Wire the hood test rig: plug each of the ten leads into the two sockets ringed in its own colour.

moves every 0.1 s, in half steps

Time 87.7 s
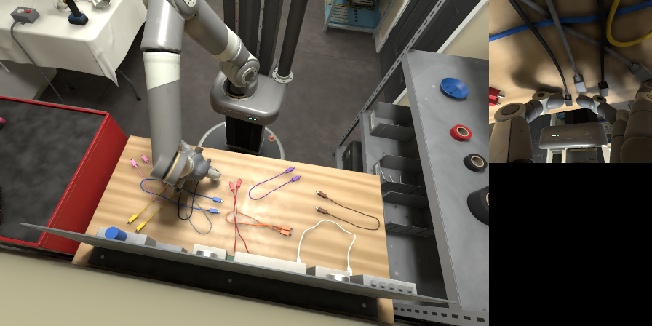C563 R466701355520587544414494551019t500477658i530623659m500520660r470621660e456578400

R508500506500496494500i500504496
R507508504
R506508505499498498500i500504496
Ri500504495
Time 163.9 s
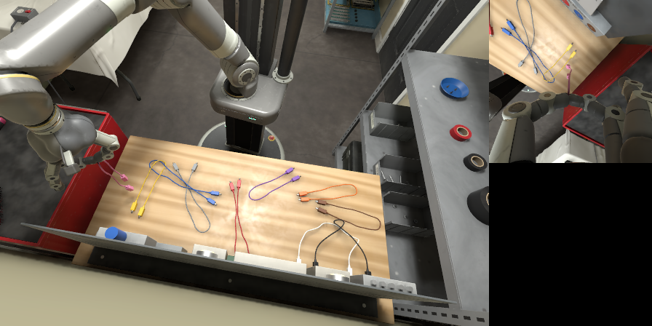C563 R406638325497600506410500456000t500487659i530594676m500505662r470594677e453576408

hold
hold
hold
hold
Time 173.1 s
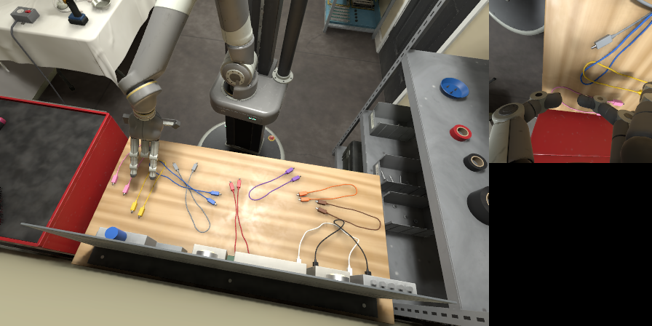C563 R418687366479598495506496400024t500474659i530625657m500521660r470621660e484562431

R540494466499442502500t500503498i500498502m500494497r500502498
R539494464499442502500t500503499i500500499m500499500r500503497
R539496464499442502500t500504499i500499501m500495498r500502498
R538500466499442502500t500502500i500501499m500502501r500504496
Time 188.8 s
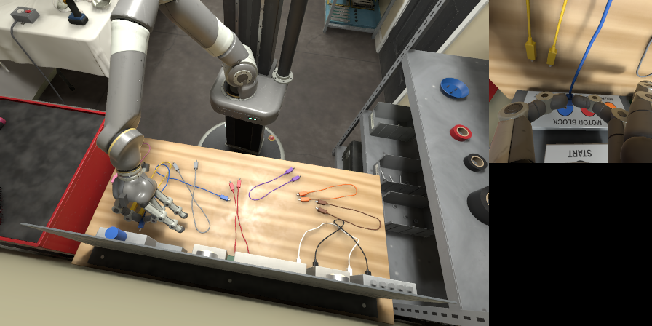C563 R423688298499588452599496490006t500483657i530619662m500513659r470626656e442580417

hold
R501498502
hold
hold
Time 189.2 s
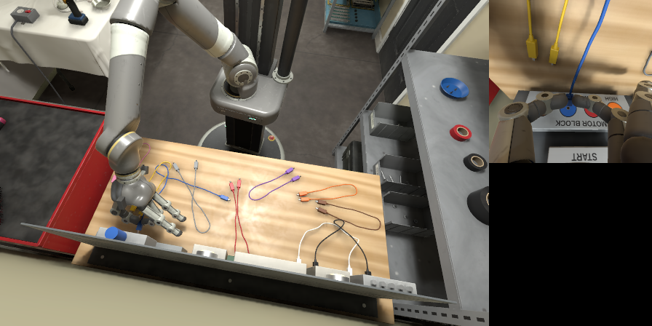C563 R423689298498588452599497489006t500483657i530619662m500513659r470626656e442580416

hold
hold
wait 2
R500500492
R497500484
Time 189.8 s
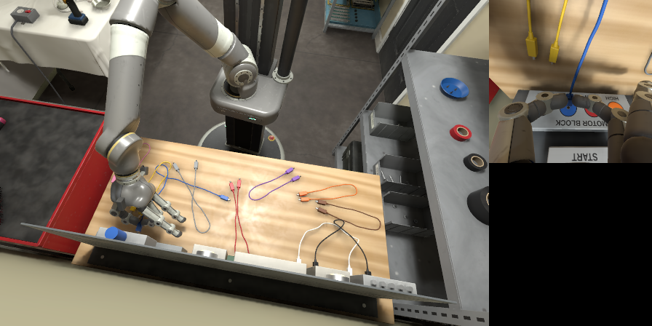C563 R422689297498588452599497490006t500483657i530619662m500513659r470626656e442581415

R497500482
R500500485
R499498488
R499500488
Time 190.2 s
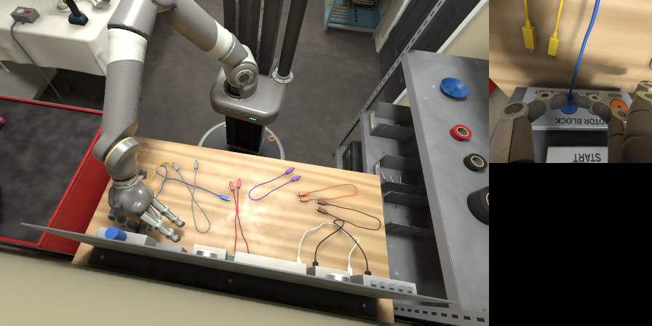C563 R422689293498588452599497490006t500483657i530619662m500513659r470626656e441582413

R499500488
R499500488
R499500488
R498502486500500500500
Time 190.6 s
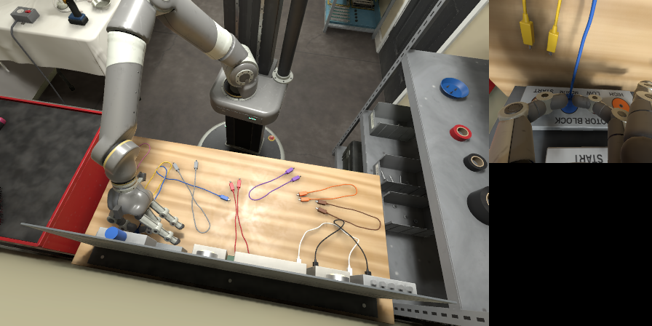C563 R422689292498588452599497489006t500483657i530619662m500513659r470626656e441583411

R497502482
R496502480
R496502480
R495502476r500504496
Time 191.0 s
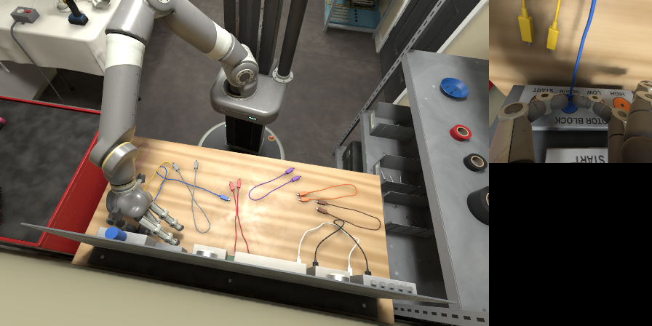C563 R422689291498588452599496490006t500484657i530619662m500513659r470627655e440584410

hold
R496502478
R498500486
R498500492
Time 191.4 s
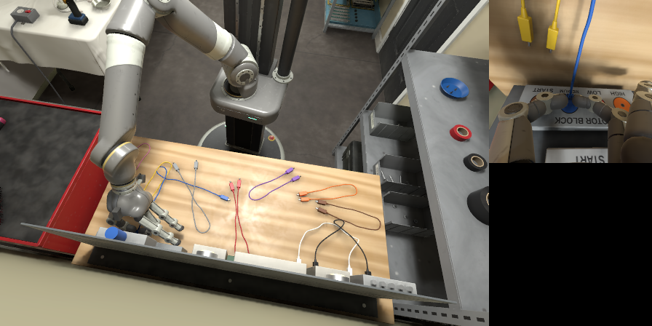C563 R422689291498588452599497489006t500484657i530619662m500513659r470630652e440584410

R499498498
R501498504
R501498504r500496504
hold
hold
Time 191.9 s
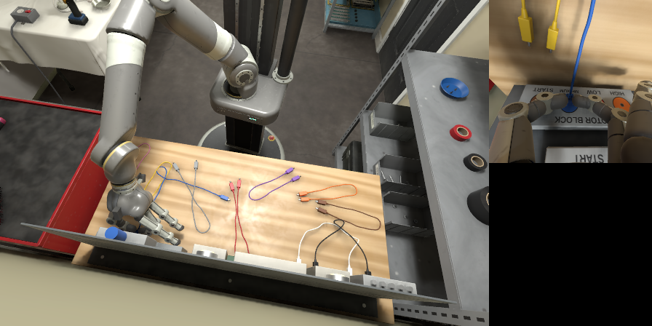C563 R422689291498588452599497489006t500483657i530619662m500513659r470628654e441583410

Rt500511494i500501499m500481489r500499500
Rt500501500i500501500m500499500r500502498
Rt500498500m500501500r500501499
Rt500497500i500501499m500502500r500502499
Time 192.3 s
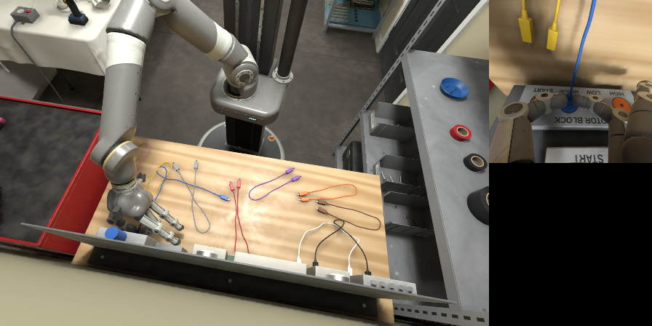C563 R422689291498588452599497490009t500482658i530619662m500514661r470629653e441583411

Rt500496499m500503499
Rt500495499i500502499m500506499r500499501
Rt500496500i500503497m500506499r500497502
R500500500t500498500i500503497m500504500r500498502
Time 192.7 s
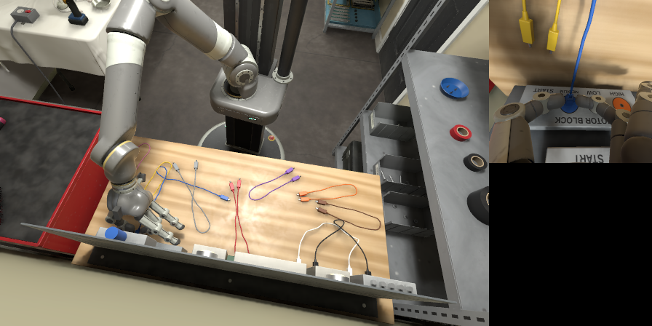C563 R422689291498588452599497489018t500478657i530621660m500519660r470627655e441583411

Ri500503497r500499501
Rt500500501r500499500
Rr500499501
Rr500498502
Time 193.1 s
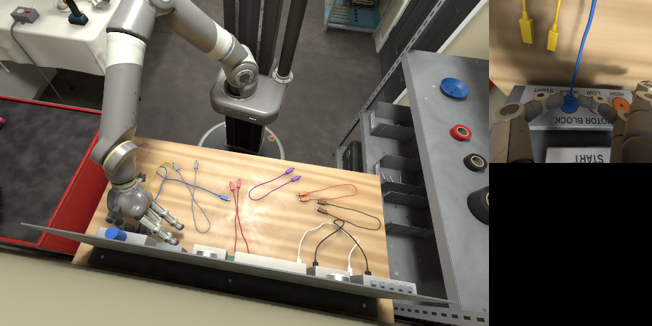C563 R422689291498588452599497490020t500477658i530620661m500521660r470623659e441583411

Ri500505496r500498502
Rr500499500
Ri500505496
R501496512i500502498r500499500
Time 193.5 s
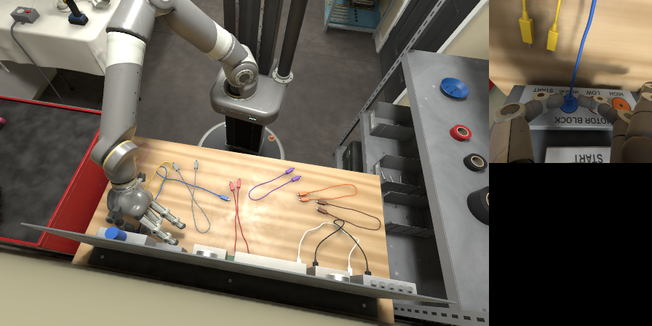C563 R422689292498588452599497490020t500477658i530625657m500521660r470620661e440583411

R502488535
R487482556502506499500i500501499r500506494
R464484569504510499500r500506495
R449502577506512498500i500503497
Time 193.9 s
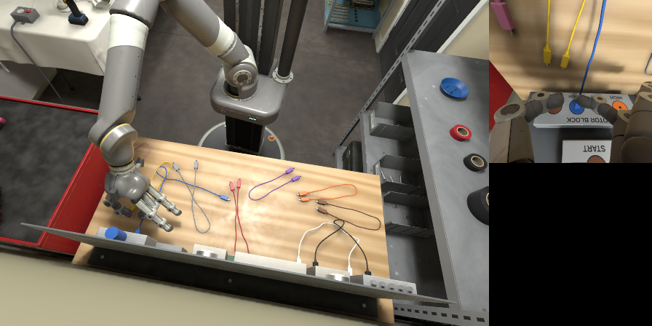C563 R417686305496589454599497485020t500477658i530623659m500521660r470619662e443579419

R451524583506510498500
R463536575504506499500r500505496
R477540557502504499500r500505496
R487532533502502499500r500503497
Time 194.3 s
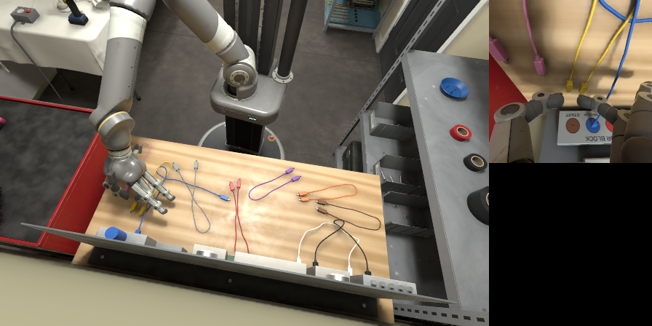C563 R410693319494589456598496480020t500477658i530622659m500521660r470624658e442578428

R496514514
Rr500502498
hold
hold
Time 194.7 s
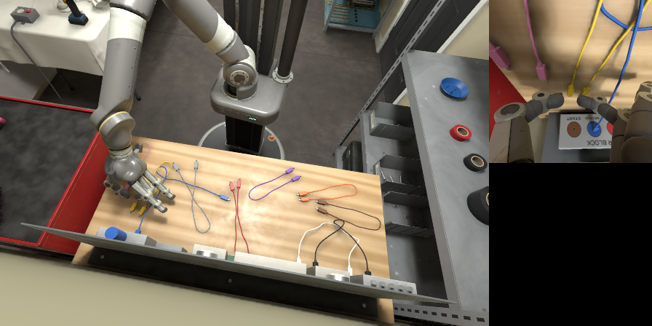C563 R409694320494590456598496480020t500477658i530622659m500521660r470623659e442578428

hold
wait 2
R502510499498506501500
R504520499494510502500
R506530498492510502500
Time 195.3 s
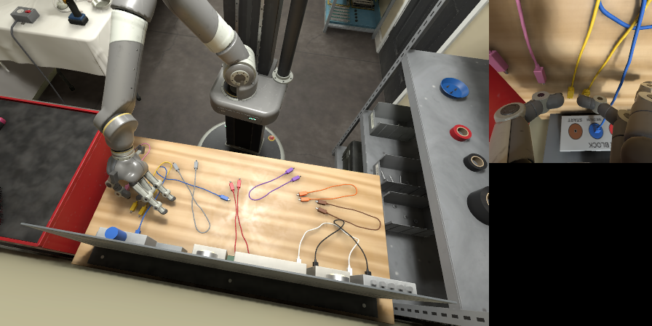C563 R410696320492589455597496476020t500477658i530622659m500521660r470623658e443578427

R505534496494510502500
R499524490496506501500
R497512484
R494506487i500502498
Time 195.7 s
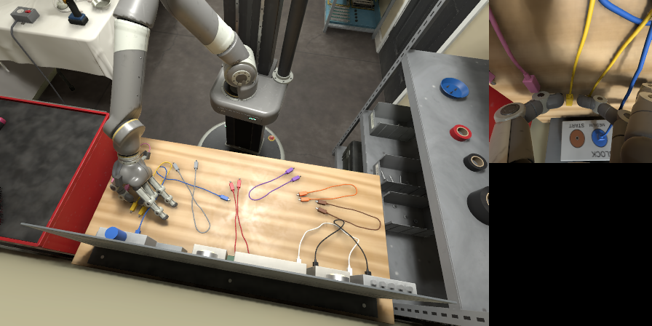C563 R410701318490587452596496472020t500477658i530624657m500521660r470623658e442579423

R495504489i500504496
R498504494i500501499
R499504498i500501499
Ri500501499
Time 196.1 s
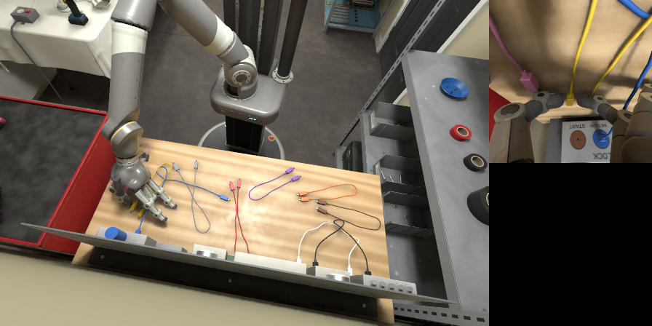C563 R409702316491587452596495472020t500477658i530626656m500521660r470623658e441580422

hold
hold
Ri500501499
hold
Ri500501498m500499501
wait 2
Rt500505500i500499501m500495500r500502498
Rm500495500
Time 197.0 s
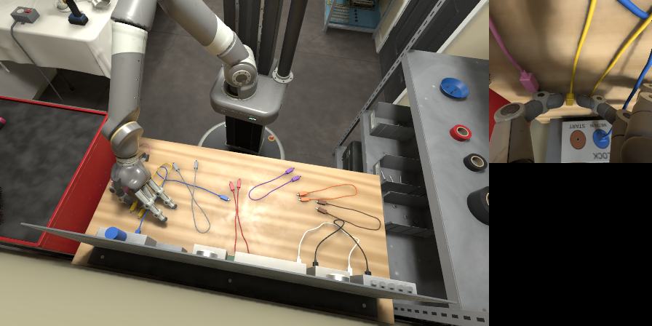C563 R409702316491587452596495472018t500478658i530625656m500519660r470623658e441580422

Rm500495500
Rt500504500m500495500r500502498
Rt500501500m500499500
Rt500506496i500497502m500487493r500500499
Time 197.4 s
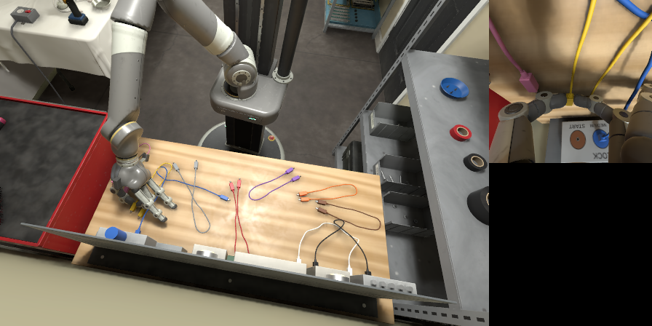C563 R410702316491587452596495472010t500482658i530625656m500515661r470622659e441580422

Rt500514490i500494505m500475483r500497502
Rt500520485i500490508m500467474r500494505
Ri500488510m500469476r500494505
Rt500521487i500488510m500468476r500495504
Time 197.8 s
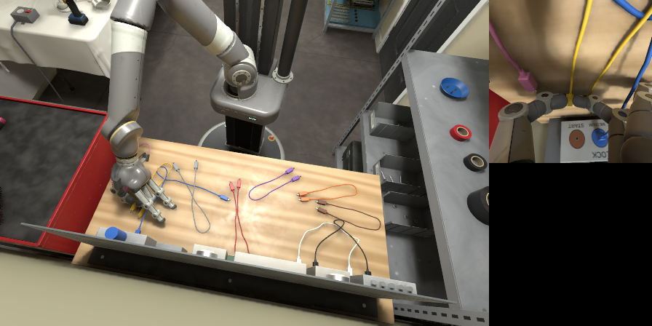C563 R410702316492587452596494473006t500483657i530621660m500513659r470613666e441580423

Ri500488510r500495503
Ri500488509m500467476r500496503
Ri500489508
Ri500506495r500514489
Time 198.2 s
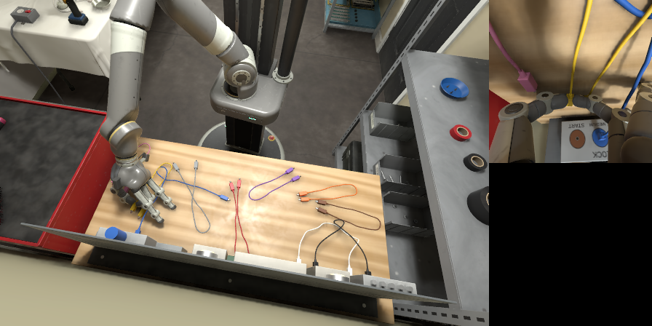C563 R410702316492587452596493472006t500484657i530621660m500513659r470610669e440580423

R496506501i500506494r500511492
Ri500503497
Ri500495504r500508493
Ri500493507r500507493
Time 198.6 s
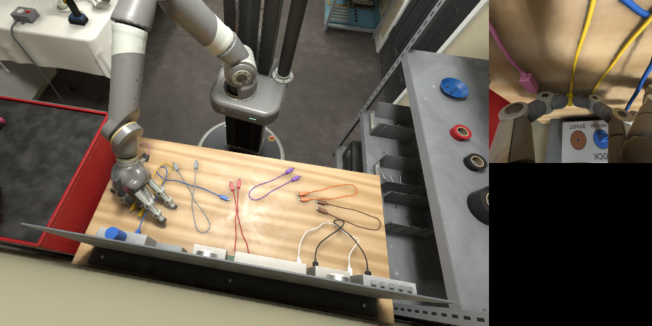C563 R409702316491587452596495472006t500484657i530626656m500513659r470622659e441580422

hold
Rr500503497
hold
hold
hold
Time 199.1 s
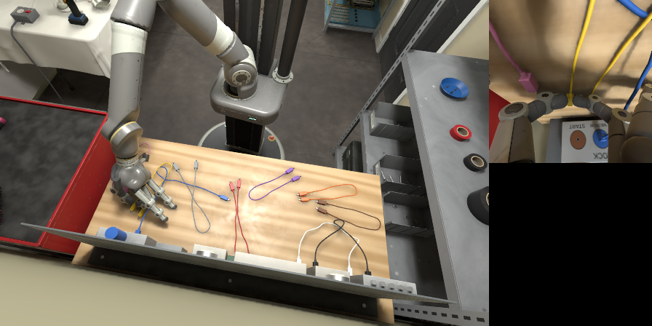C563 R410702316491587452596494472006t500484657i530625657m500513659r470626655e441580422

R498480501503498503500
R499454502507494502500
R503428503513492501500i500503497
R507410504516490499500
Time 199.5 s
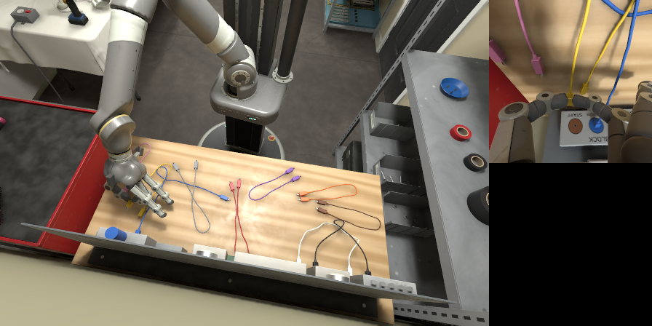C563 R410690317493590458597496476006t500484657i530621660m500513660r470626655e444578425

R516404504518488499500
R526406505520488498500i500501500
R540412503522488498500
R552420501522488498500
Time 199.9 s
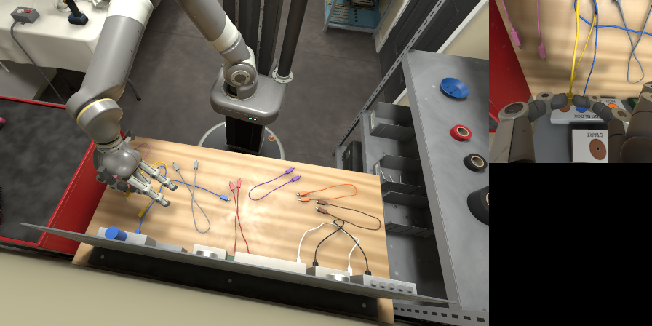C563 R417671318497596471599498485006t500484657i530624658m500513660r470626655e452573425

R566432500524490497500
R579444498525490499500
R588460493523488500500
R595474489518488499500
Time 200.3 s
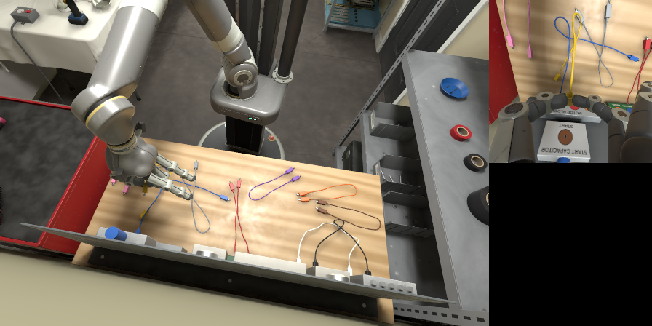C563 R434660318499599487600500493006t500484657i530622659m500513660r470626655e460570421

R596488485516488499500
R595498483515490500500
R594506481510490499500
R594510481508490500500
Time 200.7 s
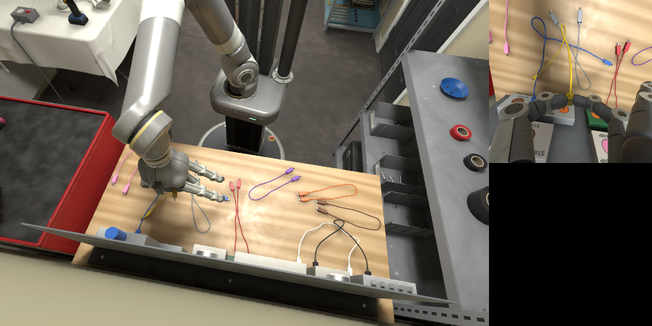C563 R456660314499600496600501501006t500484657i530622659m500513660r470626655e463570414

R594512481508488500500
R594512479506488498500
R592510480504490499500e500510465
R594508481504490499500
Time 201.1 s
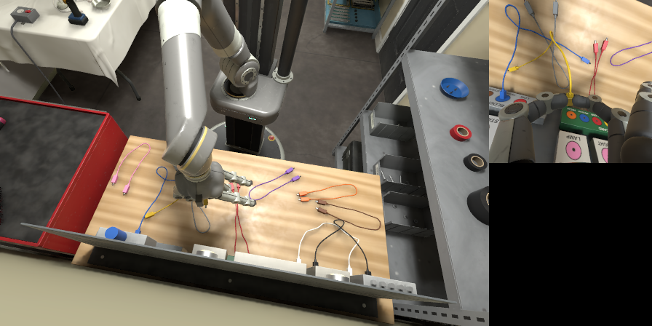C563 R477662310499600501600500510006t500484657i530622659m500513660r470626655e465572406

R594508481504488499500
R595508483502488499500
R594506485502488499500
R593506483502488499500
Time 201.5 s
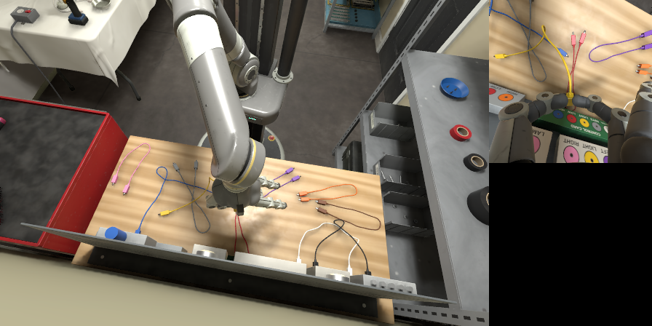C563 R498664306499600503598500519006t500484657i530622659m500513660r470626655e468574397

R595506483500488500500
R591504484499490498500
R576502488499490498500
R555502490499492498500
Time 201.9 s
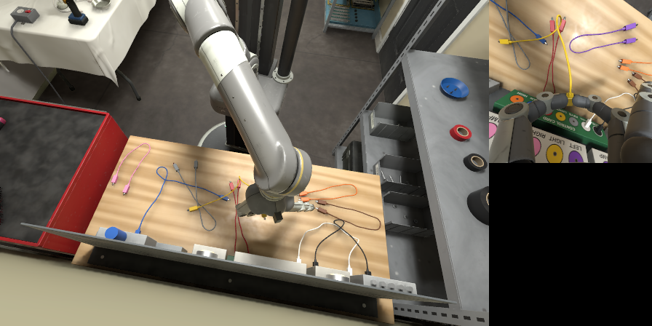C563 R516665303499600504596500526006t500484657i530622659m500513660r470626655e473578388

R530500496e504510484
hold
hold
hold
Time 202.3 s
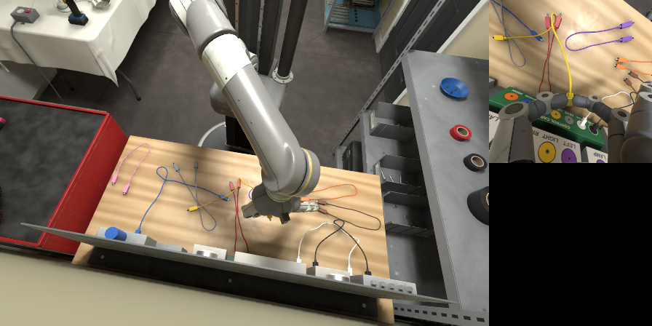C563 R518665303499600503596500527006t500484657i530622659m500513660r470626655e473579386

R500500500500500500500
hold
hold
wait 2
R487488499
